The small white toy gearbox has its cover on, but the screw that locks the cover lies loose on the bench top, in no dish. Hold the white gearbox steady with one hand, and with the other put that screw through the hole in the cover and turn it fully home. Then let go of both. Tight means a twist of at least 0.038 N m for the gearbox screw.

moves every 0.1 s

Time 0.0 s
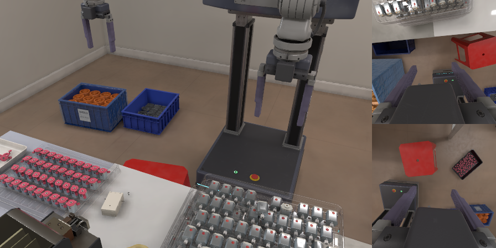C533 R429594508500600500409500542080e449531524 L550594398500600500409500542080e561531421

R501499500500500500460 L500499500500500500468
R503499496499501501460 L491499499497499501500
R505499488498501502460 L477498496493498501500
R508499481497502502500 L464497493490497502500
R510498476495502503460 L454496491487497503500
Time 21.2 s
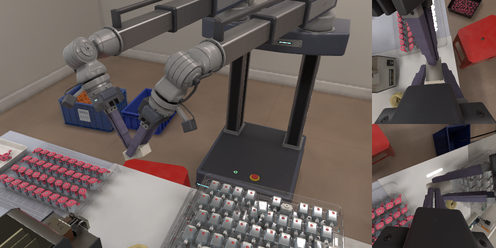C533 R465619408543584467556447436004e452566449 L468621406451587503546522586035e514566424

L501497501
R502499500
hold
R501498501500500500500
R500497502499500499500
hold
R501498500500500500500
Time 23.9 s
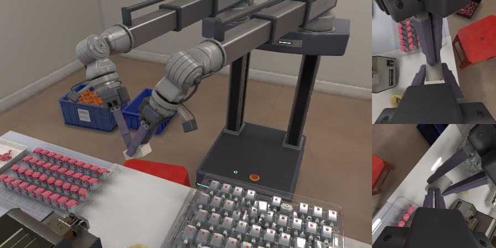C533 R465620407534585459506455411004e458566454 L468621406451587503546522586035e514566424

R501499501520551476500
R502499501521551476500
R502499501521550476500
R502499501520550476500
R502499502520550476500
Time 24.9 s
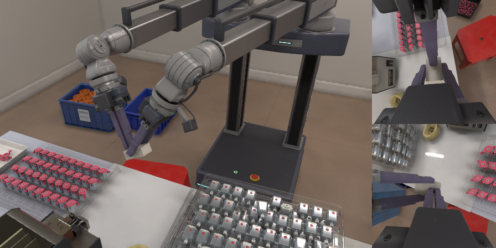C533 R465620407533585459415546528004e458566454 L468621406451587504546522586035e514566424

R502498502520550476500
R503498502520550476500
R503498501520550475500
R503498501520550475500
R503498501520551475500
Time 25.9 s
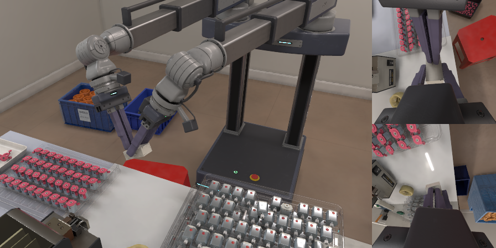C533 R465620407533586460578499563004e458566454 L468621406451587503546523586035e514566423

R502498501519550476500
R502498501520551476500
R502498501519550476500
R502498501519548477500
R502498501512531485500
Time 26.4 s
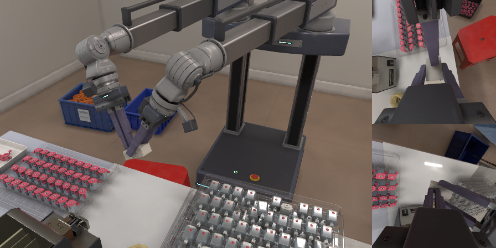C533 R465620408533585460587456478004e458566454 L468621406451587503546523586035e514566423

hold
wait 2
R502498501500500500510
R502498501500500500508
hold
hold
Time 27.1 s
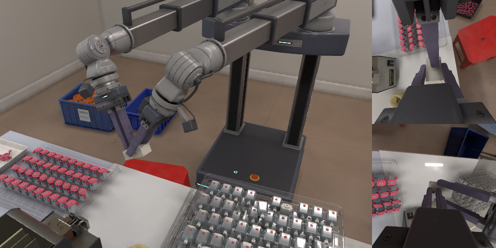C533 R466620408533585460585454472011e458566454 L468621406451587503545523586035e514566423

hold
hold
R500498500496489505500
R500498500488470514500
R500498501482456521500
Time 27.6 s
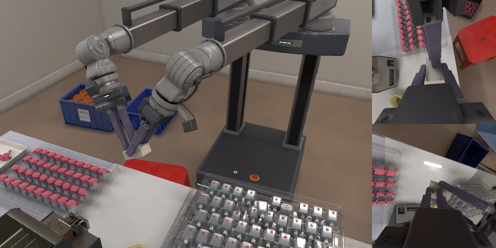C533 R465620407533585460593464501012e458566454 L468621406450587503545523586035e514566424

R501498501480451523500
R501498501481450523500
R501499501481450523500
R501499502480450524500
R501498501480450524500
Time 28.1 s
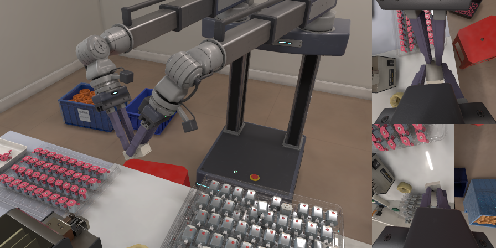C533 R465620407533585460559515579011e458566454 L468621406451587503546523586035e514566424

R501498501480450523500
R501498501481450523500
R500499502481450524500
R500499502480450524500
R501498501480450524500
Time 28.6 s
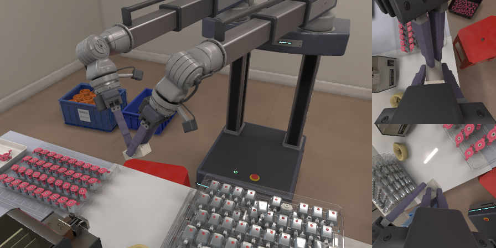C533 R465620408534585460466551579012e458566454 L468621405450587503545523586035e514566423

R501498501480450524500
R501498501480450524500
R500498501480450524500
R500499500481450524500
R501499500481450524500
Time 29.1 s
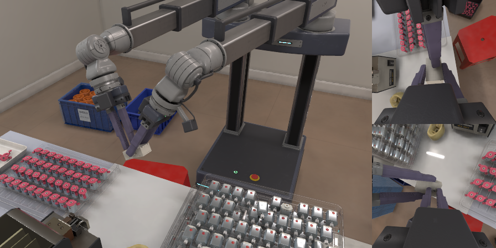C533 R465620408533585460407537500012e458566454 L468621406450587503545523586035e514566423

R501498501480450523500
R501498501480450523500
R500498502480451524500
R501499502480451524500
R501499501480450524500
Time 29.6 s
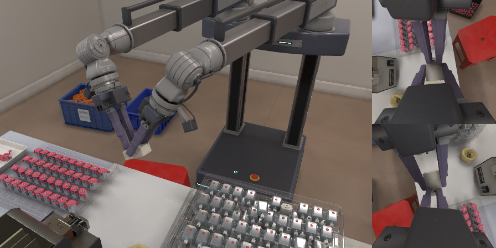C533 R465620408534585459440486421011e458566455 L468621406451587503546523586035e514566424

R501499501480449524500
R501499501481450524500
R500499502481451524500
R501498501480450524488
R501498501480450523500
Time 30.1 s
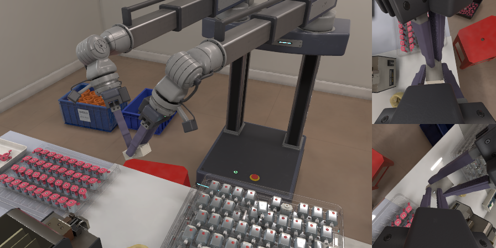C533 R465620408534585460532449420012e458566454 L468621405450587503545523586035e514566423

R501498501484460518500
R500498501491479510500
hold
hold
hold
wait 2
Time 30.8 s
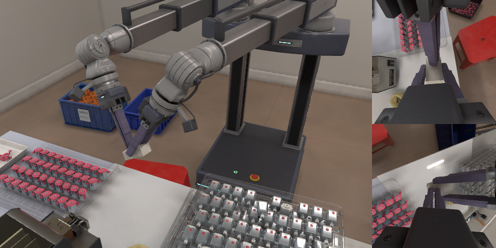C533 R465620408534585459558447438004e458566455 L468621406450587503545523586035e514566424

hold
R501498500508520491500
R501499500516539481500
R501499501519548477500
R500499501520549477500
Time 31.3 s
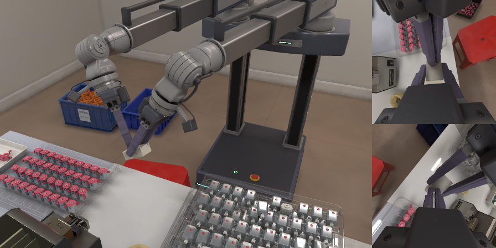C533 R465620408534585459505455411004e458566454 L468621406451587503546522586035e514566424

R500499501520550477500
R500499501520550477500
R501499502520550477500
R501499502521550476500
R501499502520549476500
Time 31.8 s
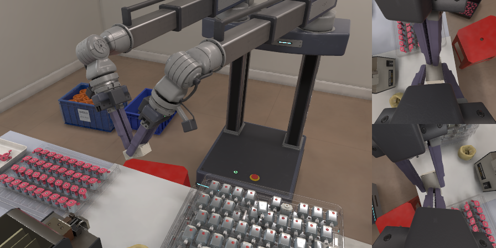C533 R465620407534585459421502439004e458566454 L468621406451587504546522586035e514566424

R501499502520550476500
R501499502521550476500
R502499502521550476500
R502499502520549476500
R502499503520550476500
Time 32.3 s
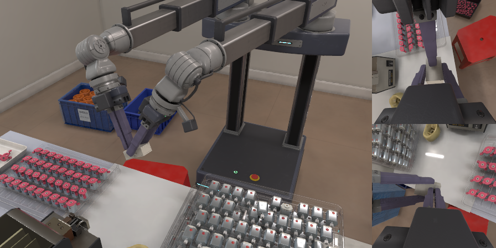C533 R465620407533585459416546528004e458566454 L468621406451587504546522586035e514566424

R503499503520550476500
R503498502520549476500
R503498502520549475500
R503498502520550475500
R503498502519549476500
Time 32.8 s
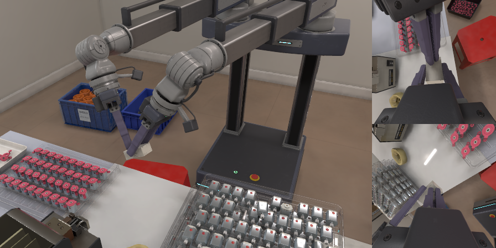C533 R465620407533585460494544589004e458566454 L468621406451587504546522586035e515566423

R504498502519550476500
R504498502519550476500
R503497501519550475500
R503497501519550475500
R503497501519550475500
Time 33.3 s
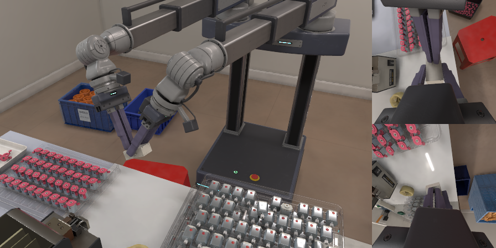C533 R465620408533586460578499562004e458566454 L468621405450587503545523586035e515566423

R503497501519549476500
R503497500519550476510
R502498500519550476508
R502498500518547478500
R501498501512531485500
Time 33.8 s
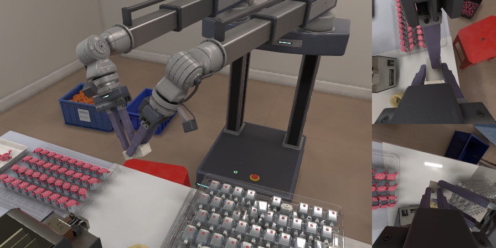C533 R465620407533585460587456478012e458566454 L468621406451587503545523586035e514566423

hold
R500498501
hold
hold
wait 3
R501498501492481509500
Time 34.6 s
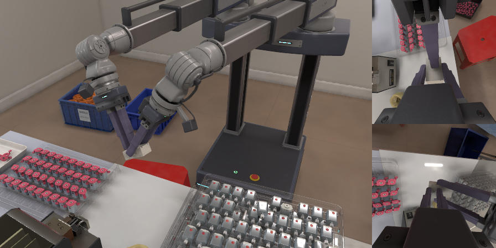C533 R465620408534585460586455476012e458566454 L468621406450587503545523586035e514566424

R501498501484461519500
R501498501480451523500
R501499501481450524500
R500499501481450524500
R501499502481450524500
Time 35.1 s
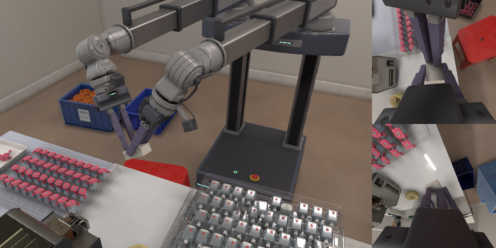C533 R465620407533585460579498561012e458566454 L468621406451587503545523586035e514566424

R501498502480450523500
R501498501480450523500
R501499501480449524500
R501499501481449524500
R501499502481450524500
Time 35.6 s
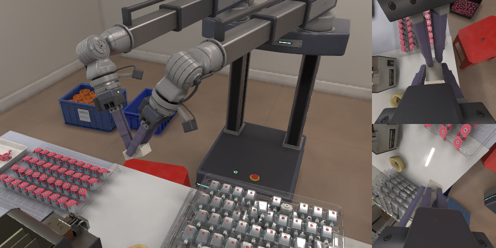C533 R465620407534585460495544590012e458566454 L468621406450587503545523586035e514566424

R500498501480450524500
R500498501480450524500
R501498500480449524500
R501499500481450524500
R501499501481450523500
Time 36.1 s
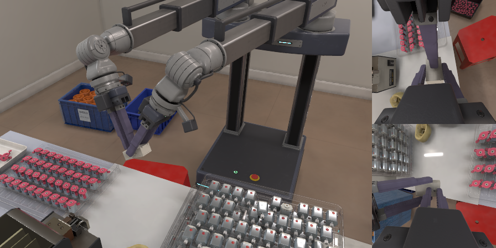C533 R465620407533585460416546529012e458566454 L468621406450587503545523586035e514566423

R501498501480450523500
R500498501480450523500
R501498501480451524500
R501499501480450524500
R501499502481450524500
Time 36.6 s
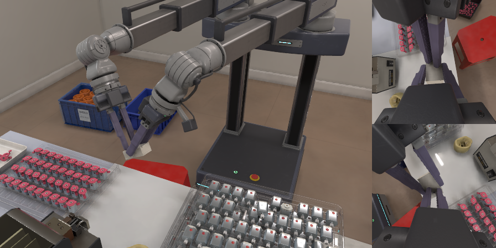C533 R465620407533585460421502439011e458566454 L468621406451587503546523586035e514566424

R500499502481450524500
R501498501480450523500
R501498501480450523500
R501499502480450524500
R501499502481450524489
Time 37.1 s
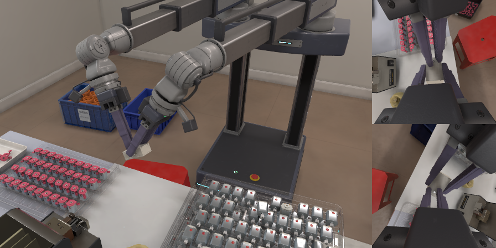C533 R465620408533585460503456410012e458566454 L468621405450587503545523586035e514566423

R501499501480450524500
R500498500481453522500
R500498501488469514500
R501498501495488506500
hold
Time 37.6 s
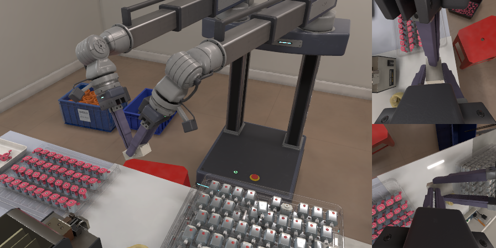C533 R465620408533585460559448438004e458566454 L468621406451587503545523586035e514566424

hold
hold
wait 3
R501498500508519491500
R501498500516539481500
R501498501519549477500
